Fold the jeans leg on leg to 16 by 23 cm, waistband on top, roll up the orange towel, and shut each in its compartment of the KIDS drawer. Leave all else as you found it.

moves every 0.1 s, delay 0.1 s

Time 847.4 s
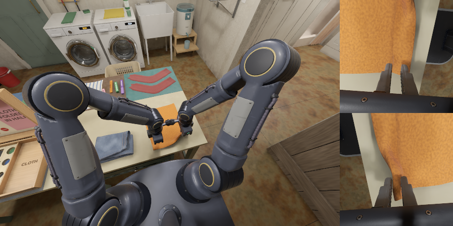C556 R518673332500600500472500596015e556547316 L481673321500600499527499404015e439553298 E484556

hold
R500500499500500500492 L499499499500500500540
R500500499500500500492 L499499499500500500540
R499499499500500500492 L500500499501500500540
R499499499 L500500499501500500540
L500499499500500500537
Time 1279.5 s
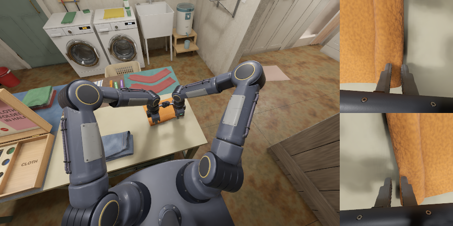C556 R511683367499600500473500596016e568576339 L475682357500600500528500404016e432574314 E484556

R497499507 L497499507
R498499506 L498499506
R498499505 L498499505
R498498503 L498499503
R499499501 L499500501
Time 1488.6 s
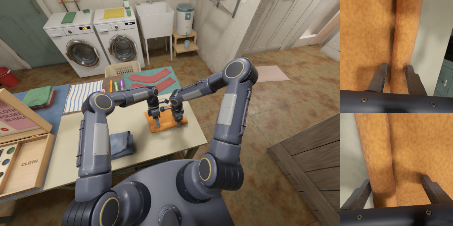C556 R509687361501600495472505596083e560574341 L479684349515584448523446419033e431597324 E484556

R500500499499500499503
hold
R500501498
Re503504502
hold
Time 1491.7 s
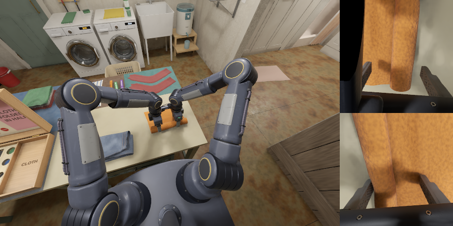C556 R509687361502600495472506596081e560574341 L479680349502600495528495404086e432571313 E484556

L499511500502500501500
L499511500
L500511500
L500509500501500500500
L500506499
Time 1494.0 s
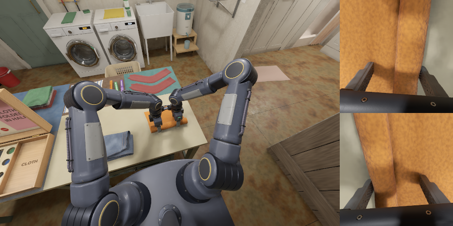C556 R509687361502600494472506596081e560575342 L479687351502600493527493404078e433577317 E484556

L499500500
L500500498499500500503
hold
R500501498
hold
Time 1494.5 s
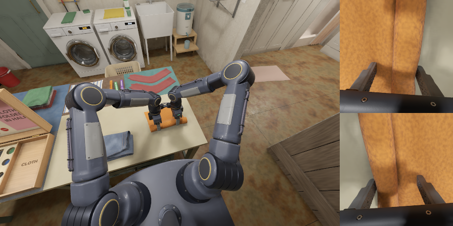C556 R509686362504599486472514595071e560577343 L479686352504599485527484405070e431580317 E484556

hold
hold
R499499500494500498490 L499500501494499499490
R499497501489501497490 L499499503489499497490
R499498501491500498490 L498499503491499497490
R499500499495500499490 L499501500496500499496
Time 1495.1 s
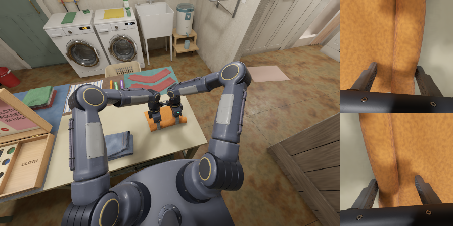C556 R509685363506597477473523593061e559580344 L478685353507597476528475407061e431583319 E484556

R500500498499500499504 L499501497499500500504
hold
R500500498
hold
hold
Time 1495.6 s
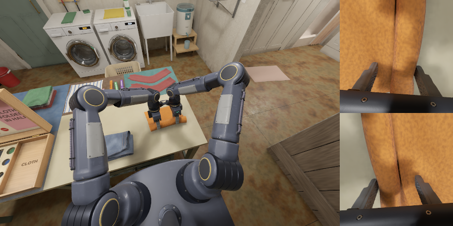C556 R509685363507597476473525593065e558581345 L478685353507597475528474407064e430584319 E484556

R500501499499500500500
R500501500498500500490 L499502499499500500490
R499500502494500499490 L499501501495501499490
R499499504491500498490 L498500502492501497490
R499500504493500498500 L498501502493500497500
R499501501496500499500
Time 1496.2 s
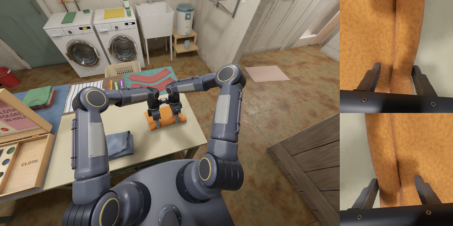C556 R508684364508594468474533591060e557584347 L478685354509595469526467409054e430587321 E484556

hold
hold
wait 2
R499500499494499498492 L499501500494500499493
R499499500490499496500 L498500502489500498500
R499500499492500497500 L498499502491500498500
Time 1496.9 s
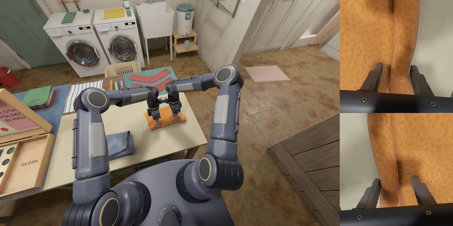C556 R508684365510593464474537589054e555586348 L478685354510593465526463411047e430590322 E484556

R499501498496500499500
R500500497498500500503 L499501498499500500503
R500501498 L499502498500500500500
hold
L499502499
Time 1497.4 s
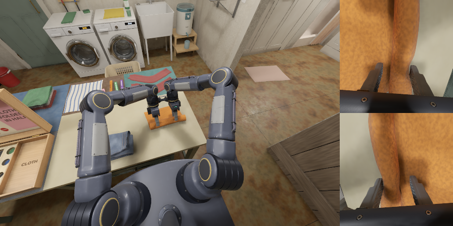C556 R508684365512590457475545586049e553589349 L478684355512590458525456414049e431594323 E484556

hold
hold
R500501502495500498490 L499502501495500498490
R499501504491500497490 L498501503490500497490
R499501504493500497490 L498502503492500498490
R500502500497499499490
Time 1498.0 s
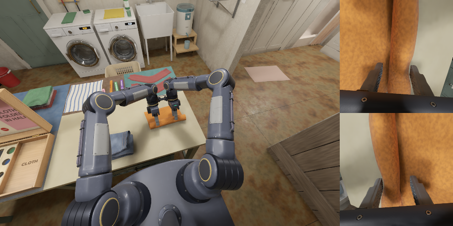C556 R508684366514587452476550583041e551592351 L477684356514587452524450417041e432598324 E484556

R501501498499500500503 L500501498500500500504
hold
hold
hold
hold
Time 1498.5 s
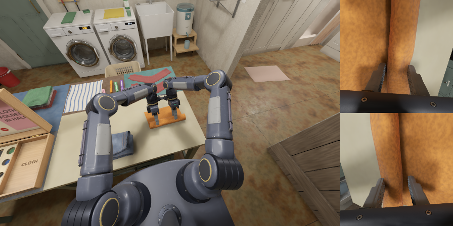C556 R508684366515585449476553581041e550594352 L477684356514585450524448418039e433600325 E484556

hold
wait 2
R499502501496500498493 L500502501495500498493
R499501503492500497500 L499502502491500497500
R499502502493500498500 L499503501493500497500
R500502500
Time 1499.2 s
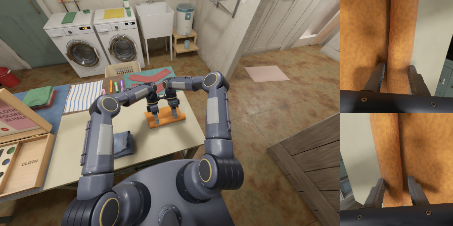C556 R507684367517581444477558578036e547597353 L477683357516581444523442422041e435604326 E484556

hold
hold
hold
hold
R501496500503500501503 L500502498500500500503
R503490500506500501500
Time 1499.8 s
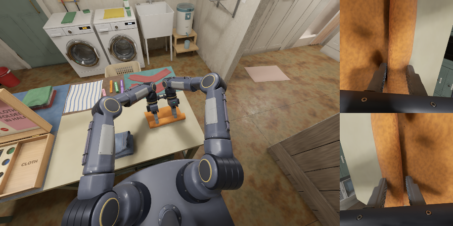C556 R507684367517580442478560577033e546598353 L477684357517580443522440423034e435605326 E484556

R503486501507500502500
R502486501506499502500
R501491501504500501500
L500503498
R500499499500500500500
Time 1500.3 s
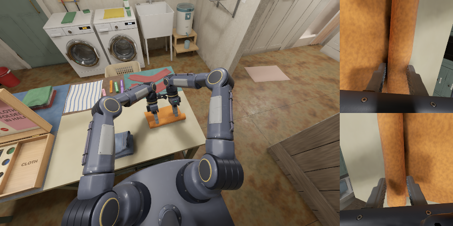C556 R509678368515586450476552582036e550590350 L477683357517580443522440423036e435605326 E484556

hold
hold
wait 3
R500499498507500502540
R500498498513500504540
R500496497515500505540e518478488
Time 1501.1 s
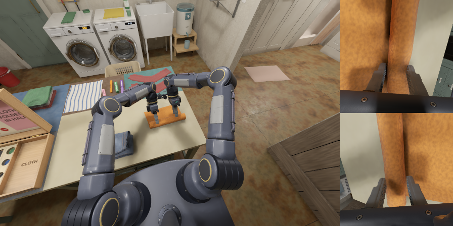C556 R509678368513589456475546585036e551588349 L477683357517580443522440423036e435605326 E484556

R500497498515500505540e517480488
R500497499516500505540
R500497499516500504536
R500496498515500504500
R500496498515500504500
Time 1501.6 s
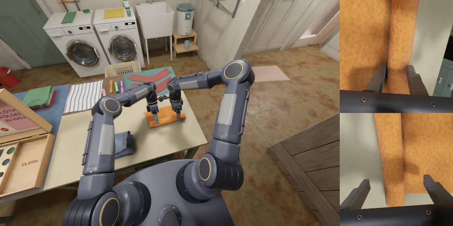C556 R509677367505598483472517594101e559576342 L477684357517580443522440423036e435605326 E484556

R500497498509500503500
hold
hold
R500500499500500500500
R500500499500500500492
R500502500
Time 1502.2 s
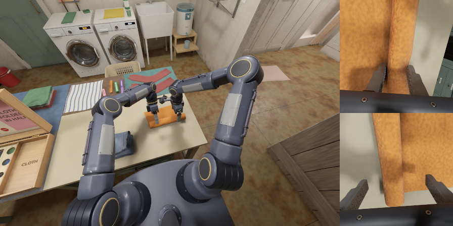C556 R509676367502600494472506596102e562571338 L477684357517580443522440423036e435605326 E484556

R499504502501500500500
R499506503
R499508503502500500500
R499510503
R498510502501500501500
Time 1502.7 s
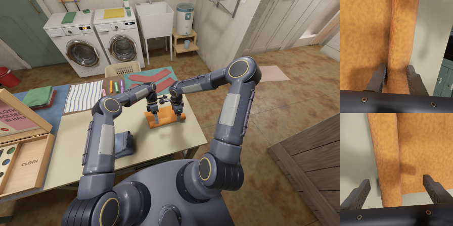C556 R509679368502600496472505596094e561572339 L477684357517580443522440423036e435605326 E484556

R498510502502501501500
R499510501
R500510500501500500500
R500510500
R500508499
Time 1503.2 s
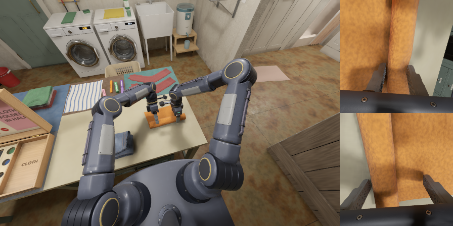C556 R508685370501600498472502596094e560575342 L477684357517580443522440423036e435605326 E484556

R499505499
hold
hold
R500501499
hold
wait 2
